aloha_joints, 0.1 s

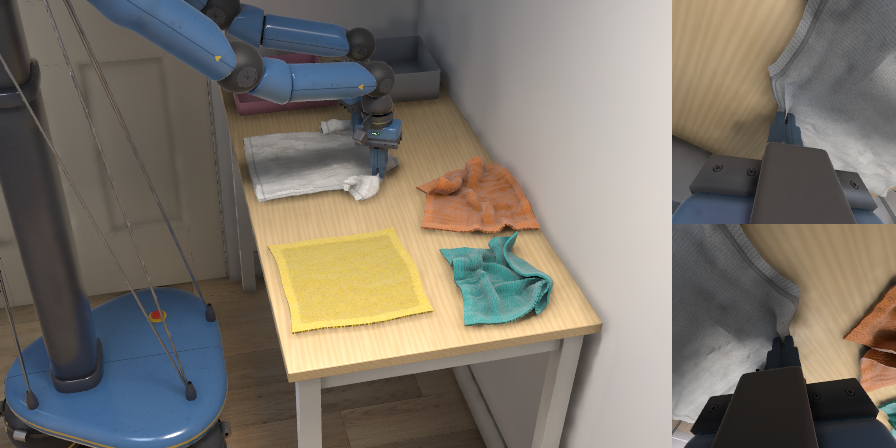R joints -15 38 41 -3 -77 -45, 628 -76 24, 4 -3 -100, 88 -48 5, 4. L joints -12 36 45 -2 -79 -54, 627 108 25, 3 4 -100, -92 -40 -4, 3. Torso joints 723. Base. Camera 200 -1659 1093, 16 79 -60, 98 -21 0
[-0.211, 0.632, 0.778, -0.043, -1.385, -0.942, 0.04, -0.268, 0.669, 0.708, -0.045, -1.348, -0.793, 0.04, 0.723, 0.000, 0.000, 0.000]

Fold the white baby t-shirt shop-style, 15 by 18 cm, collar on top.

[-0.211, 0.633, 0.779, -0.044, -1.387, -0.942, 0.05, -0.268, 0.669, 0.713, -0.045, -1.352, -0.793, 0.06, 0.721, 0.000, 0.000, 0.000]
